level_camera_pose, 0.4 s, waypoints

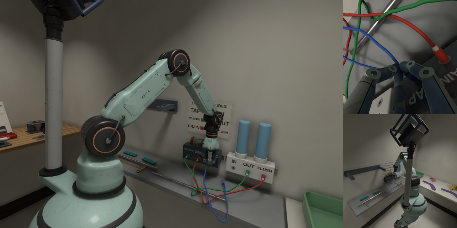R 219 426 831, 0 100 0, 26 0 97, 0, tips 0 -7 147, 9 2 147, -6 1 147. Base. Camera 542, 1 19 98, 100 -4 0
R555606458500600500526500597000t500500500i500500500m500500500 B500500500

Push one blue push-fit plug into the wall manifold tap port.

R554606457500600500526500597030t500483500i510510500m486510500
